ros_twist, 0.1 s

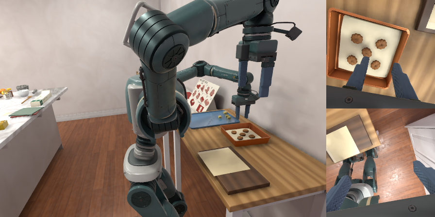R 294 -295 432, 0 0 -100, 0 -100 0, 110. L 488 146 154, 0 0 -100, -99 -11 0, 41. Base. Camera 32 -795 563, 3 94 -33, 100 -5 -5

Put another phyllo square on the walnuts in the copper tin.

right_twist: {linear: {x: 0.000, y: 0.000, z: 0.000}, angular: {x: 0.00, y: 0.00, z: 0.00}}
right_gripper: {position: 0.110}
left_twist: {linear: {x: 0.000, y: 0.000, z: 0.000}, angular: {x: 0.00, y: 0.00, z: 0.00}}
left_gripper: {position: 0.041}
cmd_vel: {linear: {x: -0.010, y: -0.005}, angular: {z: -0.06}}
